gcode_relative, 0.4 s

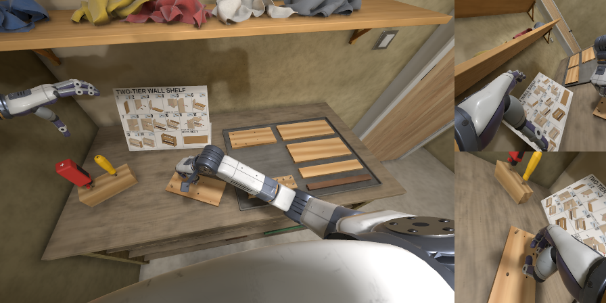R 466 58 73, -1 5 -100, 70 71 3, 9, tips 17 30 106, 18 64 108, 6 43 74, -10 41 66, -21 39 59. L 601 304 347, 25 -47 -84, -40 74 -54, 96, tips 15 31 112, 21 -124 112, 4 -124 113, -13 -125 109, -29 -121 88. Base. Head -14 52. Camera 123 -18 663, 60 -15 -79, -24 -97 0

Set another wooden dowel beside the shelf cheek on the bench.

T1 G91 G1 X-20.7 Y-86.4 Z0.3 A0.3 B2.3 C0.3 S8.9
